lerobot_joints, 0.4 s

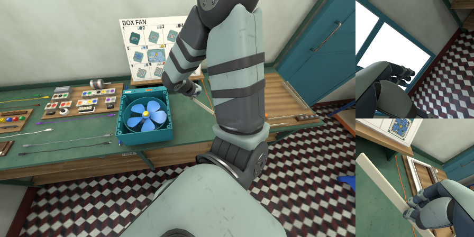R joints 149 13 2 131 52 -5 69, 374 -396 162, 1 -6 -100, 8 -100 6, 0, tips 14 37 103, 20 46 105, 5 45 105, -8 36 47. L joints 153 33 -103 127 -58 8 -34, 141 589 169, 0 0 -100, -63 -78 0, 81, tips 13 10 103, 18 -89 104, 3 -89 105, -11 -90 102. Torso joints 718. Base. Head -43 57. Camera 104 -46 638, 40 -37 -84, -68 -74 0
{"right_j1.pos": 149.4, "right_j2.pos": 13.1, "right_j3.pos": 2.1, "right_j4.pos": 131.1, "right_j5.pos": 52.0, "right_j6.pos": -4.9, "right_j7.pos": 68.9, "right_grip.pos": 0, "right_thumb_x.pos": 13.7, "right_thumb_y.pos": 37.1, "right_thumb_z.pos": 103.3, "right_index_x.pos": 20.2, "right_index_y.pos": 45.6, "right_index_z.pos": 105.4, "right_middle_x.pos": 5.4, "right_middle_y.pos": 45.4, "right_middle_z.pos": 104.6, "right_ring_x.pos": -8.3, "right_ring_y.pos": 35.7, "right_ring_z.pos": 47.0, "left_j1.pos": 153.0, "left_j2.pos": 32.9, "left_j3.pos": -103.4, "left_j4.pos": 126.8, "left_j5.pos": -58.1, "left_j6.pos": 8.2, "left_j7.pos": -33.7, "left_grip.pos": 100, "left_thumb_x.pos": 12.6, "left_thumb_y.pos": 10.3, "left_thumb_z.pos": 103.3, "left_index_x.pos": 17.7, "left_index_y.pos": -89.0, "left_index_z.pos": 104.3, "left_middle_x.pos": 3.4, "left_middle_y.pos": -89.5, "left_middle_z.pos": 105.3, "left_ring_x.pos": -10.6, "left_ring_y.pos": -90.1, "left_ring_z.pos": 102.1, "t1.pos": 718.5, "forward.pos": 0.0, "left.pos": 0.0, "turn_left.pos": 0.0, "pan.pos": -42.6, "tilt.pos": 57.2}

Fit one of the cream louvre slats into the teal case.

{"right_j1.pos": 151.0, "right_j2.pos": 2.9, "right_j3.pos": 15.3, "right_j4.pos": 132.3, "right_j5.pos": 50.7, "right_j6.pos": -6.3, "right_j7.pos": 68.1, "right_grip.pos": 0, "right_thumb_x.pos": 21.7, "right_thumb_y.pos": 80.5, "right_thumb_z.pos": 65.4, "right_index_x.pos": 12.8, "right_index_y.pos": 18.4, "right_index_z.pos": 88.3, "right_middle_x.pos": 2.6, "right_middle_y.pos": 21.3, "right_middle_z.pos": 86.6, "right_ring_x.pos": -8.3, "right_ring_y.pos": 35.8, "right_ring_z.pos": 46.9, "left_j1.pos": 153.0, "left_j2.pos": 32.9, "left_j3.pos": -103.4, "left_j4.pos": 126.7, "left_j5.pos": -58.1, "left_j6.pos": 8.1, "left_j7.pos": -33.7, "left_grip.pos": 100, "left_thumb_x.pos": 12.6, "left_thumb_y.pos": 10.3, "left_thumb_z.pos": 103.3, "left_index_x.pos": 17.8, "left_index_y.pos": -89.0, "left_index_z.pos": 104.3, "left_middle_x.pos": 3.4, "left_middle_y.pos": -89.5, "left_middle_z.pos": 105.3, "left_ring_x.pos": -10.6, "left_ring_y.pos": -90.1, "left_ring_z.pos": 102.1, "t1.pos": 718.5, "forward.pos": 0.0, "left.pos": -0.1, "turn_left.pos": 0.0, "pan.pos": -42.5, "tilt.pos": 57.2}
